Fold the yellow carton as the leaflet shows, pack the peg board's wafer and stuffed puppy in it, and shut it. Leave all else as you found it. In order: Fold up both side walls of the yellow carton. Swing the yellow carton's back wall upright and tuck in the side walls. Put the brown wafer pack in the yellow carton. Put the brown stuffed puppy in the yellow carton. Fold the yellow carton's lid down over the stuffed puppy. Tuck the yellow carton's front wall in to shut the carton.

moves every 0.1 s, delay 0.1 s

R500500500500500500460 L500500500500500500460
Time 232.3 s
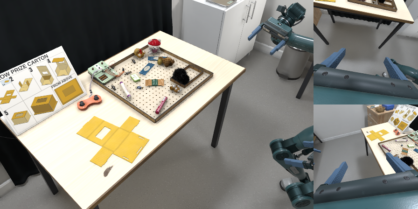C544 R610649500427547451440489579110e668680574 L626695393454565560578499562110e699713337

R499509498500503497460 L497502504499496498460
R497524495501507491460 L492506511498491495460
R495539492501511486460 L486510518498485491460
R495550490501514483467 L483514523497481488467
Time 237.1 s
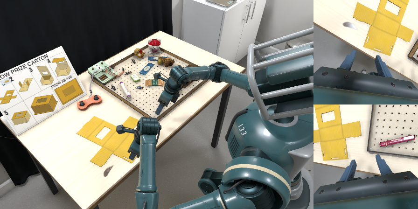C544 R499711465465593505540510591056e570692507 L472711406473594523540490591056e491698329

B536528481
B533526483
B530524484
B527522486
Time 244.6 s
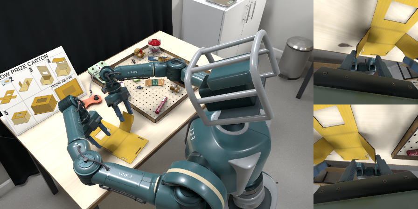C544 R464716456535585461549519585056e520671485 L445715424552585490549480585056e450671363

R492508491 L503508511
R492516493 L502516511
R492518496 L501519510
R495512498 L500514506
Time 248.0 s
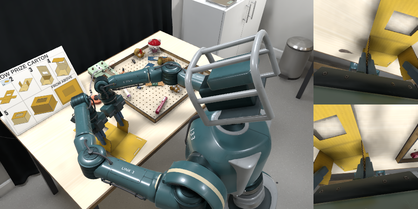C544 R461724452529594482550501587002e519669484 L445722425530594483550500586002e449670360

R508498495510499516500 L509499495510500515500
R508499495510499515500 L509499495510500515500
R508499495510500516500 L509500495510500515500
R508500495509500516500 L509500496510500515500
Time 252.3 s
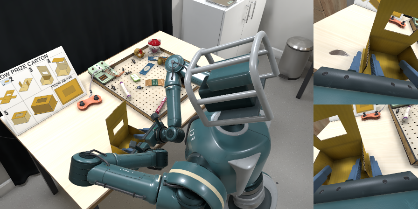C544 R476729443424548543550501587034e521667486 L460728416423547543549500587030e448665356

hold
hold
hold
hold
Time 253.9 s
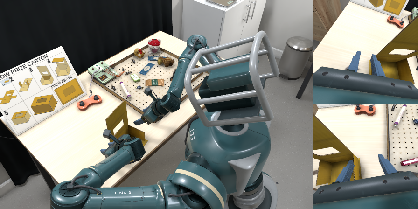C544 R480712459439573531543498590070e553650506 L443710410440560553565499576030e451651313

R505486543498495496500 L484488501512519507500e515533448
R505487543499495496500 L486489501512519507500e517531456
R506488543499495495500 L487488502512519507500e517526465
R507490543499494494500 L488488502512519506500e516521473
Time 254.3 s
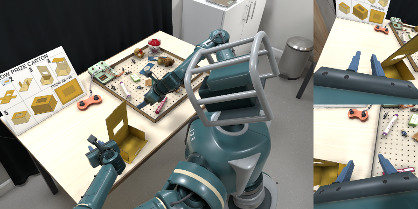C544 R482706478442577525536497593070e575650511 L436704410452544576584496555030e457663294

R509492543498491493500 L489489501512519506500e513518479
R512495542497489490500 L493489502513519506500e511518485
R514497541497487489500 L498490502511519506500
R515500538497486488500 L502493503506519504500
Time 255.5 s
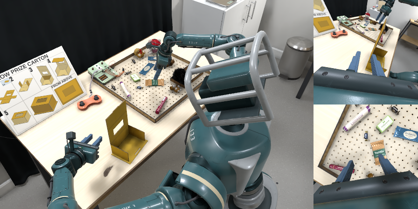C544 R498711532467594499498501600070e588657512 L441697415531537587594502466030e455642309

R505511526 L511500503496513501500e497486524
R503506514 L506500501497508500500
L502500500
hold
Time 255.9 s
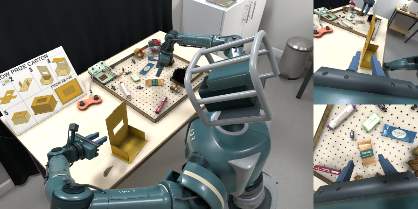C544 R499715542467594499498500600070e586658512 L445697416545543579587500451030e454638316

hold
R496518500500499500500
R493535500
R493538500500499500500
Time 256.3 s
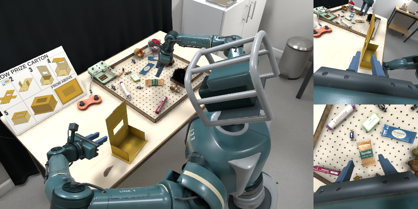C544 R498720541467594499497500600070e584660512 L446697416545543579587500451030e454638316

R494530501
R496523500 L500500500
R498518500
R499510500
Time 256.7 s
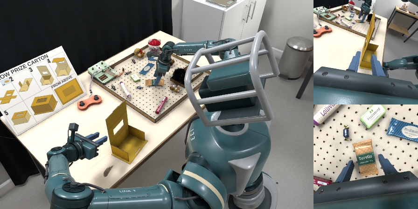C544 R496734542467594499497500600070e581663513 L445697416545543579587500451030e454638316

hold
hold
R500499500500500500480
hold
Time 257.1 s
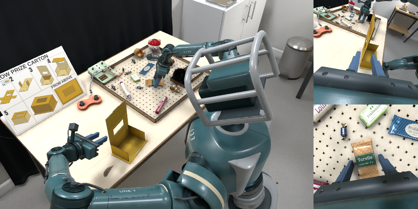C544 R496734542467594499497500600068e581663513 L445697416545543579587500451030e454638316

hold
hold
hold
hold
R501489500
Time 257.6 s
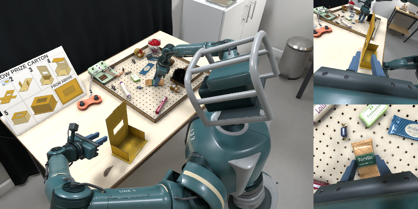C544 R496734542467594499497500600053e581663513 L445697416545543579587500451030e454638316

R502476499
R502466495
R501463488500499500500
R496466475500496500500e507487498
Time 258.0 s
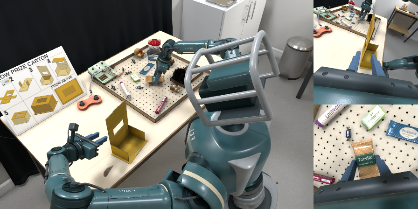C544 R496723540466594499497500600053e584660512 L445697416545543579587500451030e454638316

R491472463501493500500e504487498
R488476457501492500500
R488479455500493500500
R490483453500493500500
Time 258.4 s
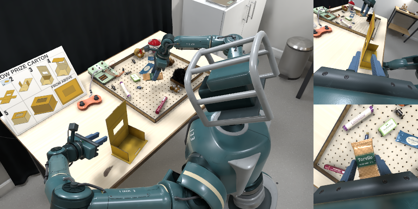C544 R493711524466594497487498599053e585655512 L445697416545543579587500451030e454638316

R491486451500492500500
R493490450500488500500
R494495449501485501500e492492499
R496498448501485501500
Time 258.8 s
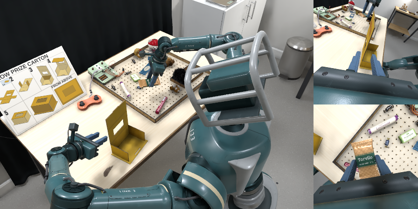C544 R489706503467594493473497596053e582653511 L445697416545543579587500451030e454638316

R497499448501485501500
R497500449501485501500
R497500448501486501500
R497500448501486501500e478490496
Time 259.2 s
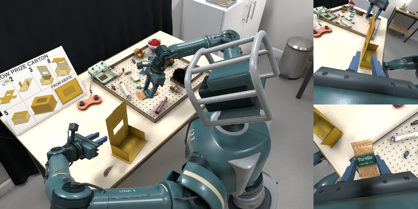C544 R488706480468594488452494587053e576650511 L445697416545543579587500451030e454638316

R496500449500485501500e475489495
R494502450501484500500e469491494
R490505451501484501500e464492491
R486508453501486501500
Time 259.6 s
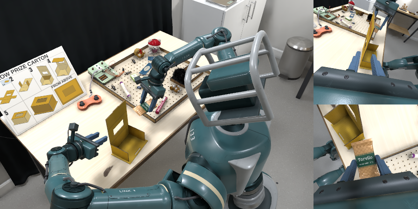C544 R486706457470594483433492574053e562645508 L445697416545543579587500451030e454638316

R482510454501487501500
R478512455501486501500
R478513459501486501500
R481512466500488501500e464502481
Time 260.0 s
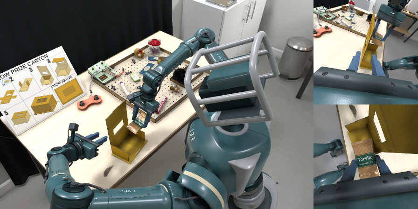C544 R478711437473594479419490558053e543646500 L445697416545543579587500451030e454638316

R485508475500491501500e474501484
R492504487
hold
R500499500
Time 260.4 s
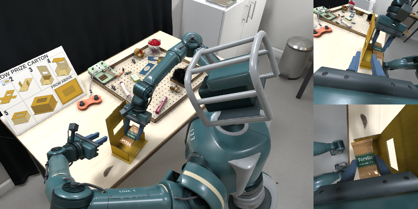C544 R473714428475594476413490549053e536646496 L445697416545543579587500451030e454638316

hold
R499502500
R497514502
R495526503
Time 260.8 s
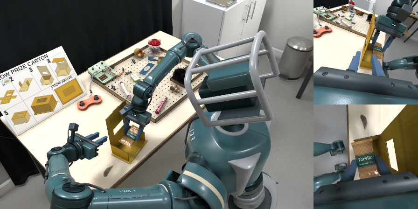C544 R472715428475594476413489549053e535647496 L445697416545543579587500451030e454638316

R495530502
R496528501
R498526502
R499524501
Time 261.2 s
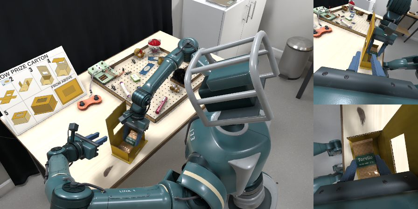C544 R470728429475594476413490549053e532654495 L445697416545543579587500451030e454638316

R500518500
R500512500
R500505501
hold
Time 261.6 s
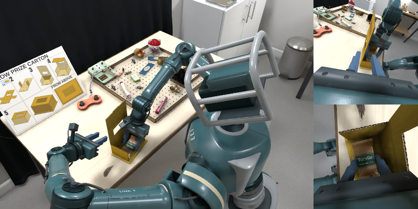C544 R470734429475594476413490549053e531657495 L445697416545543579587500451030e454638316

hold
R500500500 L500500501501500500500
hold
hold
hold
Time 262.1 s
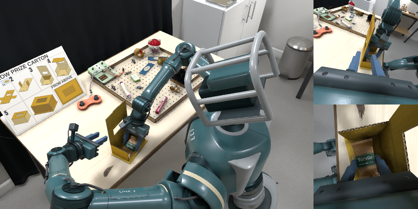C544 R470734429475594476413490549053e531657495 L445697416545542579587500451030e454638316

R500500500500500500509
hold
hold
hold
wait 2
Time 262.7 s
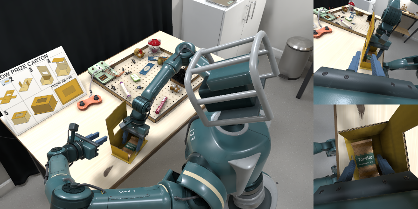C544 R470734429475594476413490549062e531657495 L445697416545542579587500451030e454638316

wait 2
R501496500
R502486499
R503474497
R504464496
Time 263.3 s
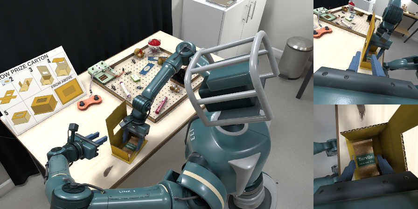C544 R471730429475594476414490549062e532654496 L445697416545542579587500451030e454638316

R506462500500502500500
R510468510500507499500
R516477521499514498500
R521485534499522498500e536487517
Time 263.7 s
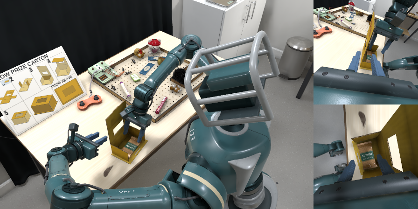C544 R475715431474594478417490555062e540647499 L445697416545542579587500451030e454638316

R524491543499526498500e543490519
R525493546498527498500e546496518
R525493545498527498500e546500515
R525492545499527498500e545502512
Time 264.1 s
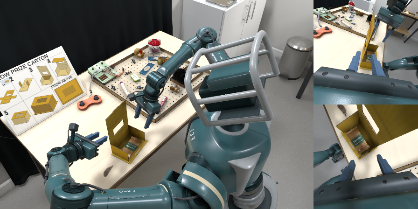C544 R485711450469594486444494583062e560644507 L445697416545542579587500451030e454638316

R526492546499528498500e546504510
R526493546499528498500e545507507
R526493547499527497500e544509505
R526492546498527497500e541511502
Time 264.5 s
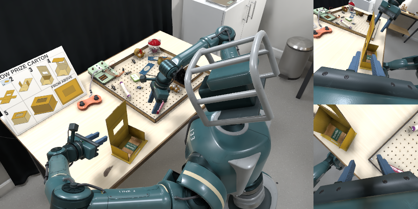C544 R496708470467595498484497599062e580648510 L445697416545542579587500451030e454638316

R526493545498527498500e539513500
R525494543499527498500e532512498
R524495542499526497500
R522498540499524497500
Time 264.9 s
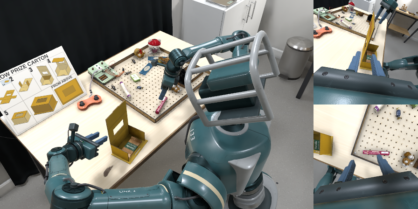C544 R507704489471595507524500597062e596653510 L445697416545542579587500451030e454638316

R521502538500518498500
R523507541500509499500
R525512542
R525517542501500500500
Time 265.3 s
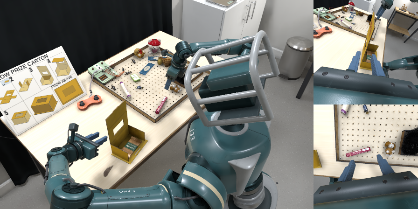C544 R517706507475596512545501590062e607662508 L445697416545542579587500451030e454638316

R522518539
R518515532
R513510522
R506504510
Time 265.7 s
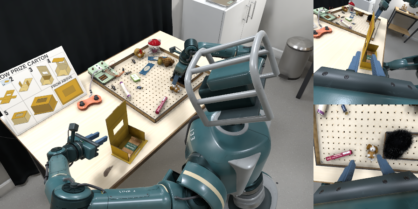C544 R526713523475596512544500590062e614668505 L445697416545542579587500451030e454638316

R501501502
hold
hold
R499505501500507500492
